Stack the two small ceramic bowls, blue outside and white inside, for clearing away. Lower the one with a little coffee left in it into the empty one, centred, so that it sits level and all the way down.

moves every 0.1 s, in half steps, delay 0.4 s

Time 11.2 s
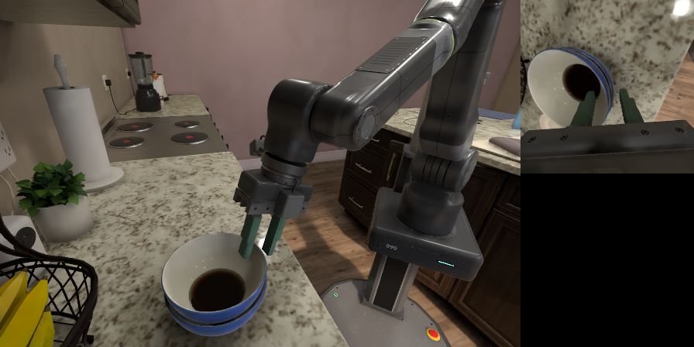C525 R499574330474595483581531550036e585469375

R557452536497500505540
R546470530499500504540
R532484521498500502540
R518494511500500500536
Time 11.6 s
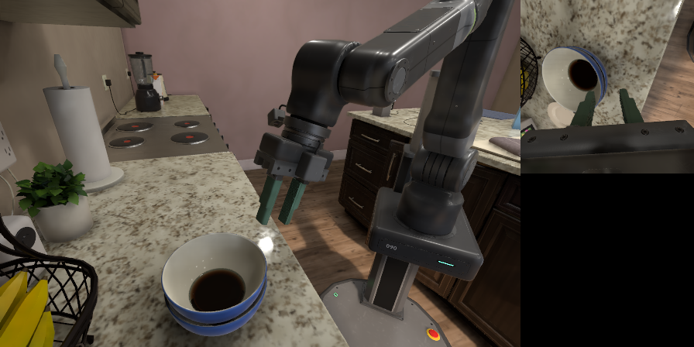C525 R507560335471594481580535549036e595463383

hold
hold
hold
hold
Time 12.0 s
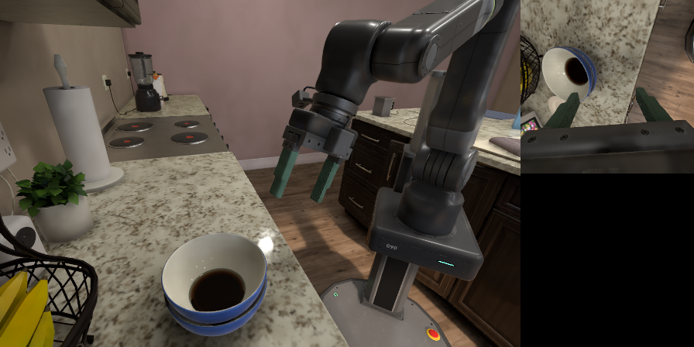C525 R516554341468592479579538549095e607459392

hold
hold
hold
hold
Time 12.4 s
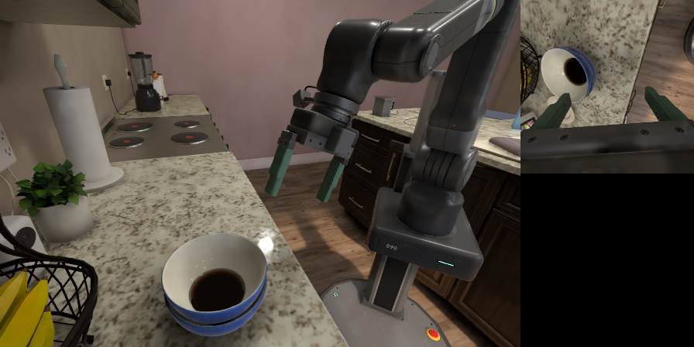C525 R516554341469593480579537549110e608459393

hold
hold
hold
hold
